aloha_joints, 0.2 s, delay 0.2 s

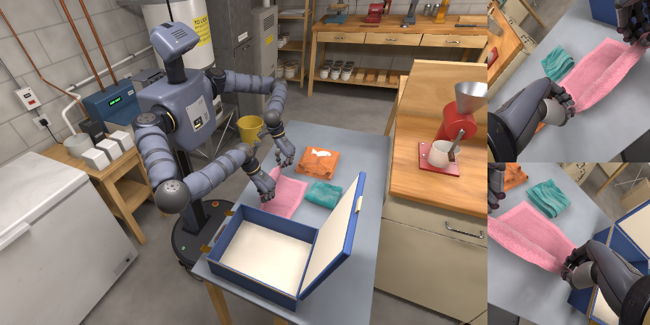R joints 82 41 -98 122 53 -78 84, 452 -109 93, -21 0 -98, 98 5 -21, 4, tips 17 39 123, 21 58 124, 4 58 124, -13 56 122, -27 58 109. L joints 70 41 -84 120 51 -79 68, 455 93 93, -22 0 -98, -95 22 21, 1, tips 16 -41 123, 21 -57 125, 4 -56 124, -13 -53 122, -28 -54 109. Torso joints 692. Base. Camera 754 -740 854, -39 66 -64, 89 45 -9
[1.223, 0.724, -1.468, 2.098, 0.898, -1.376, 1.189, 0.01, 0.016, -0.041, 0.123, 0.021, -0.057, 0.125, 0.004, -0.056, 0.124, -0.013, -0.053, 0.122, -0.028, -0.054, 0.109, 1.433, 0.723, -1.713, 2.124, 0.924, -1.353, 1.460, 0.04, 0.017, 0.039, 0.123, 0.021, 0.058, 0.124, 0.004, 0.058, 0.124, -0.013, 0.056, 0.122, -0.027, 0.058, 0.109, 0.692, 0.000, 0.000, 0.000]

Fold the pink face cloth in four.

[1.244, 0.720, -1.477, 2.069, 0.929, -1.356, 1.173, 0.00, 0.016, -0.047, 0.121, 0.021, -0.053, 0.123, 0.004, -0.055, 0.124, -0.013, -0.052, 0.122, -0.028, -0.055, 0.109, 1.442, 0.718, -1.704, 2.094, 0.957, -1.346, 1.432, 0.00, 0.017, 0.044, 0.121, 0.021, 0.055, 0.123, 0.004, 0.057, 0.123, -0.013, 0.056, 0.122, -0.027, 0.058, 0.109, 0.692, 0.000, 0.000, 0.000]
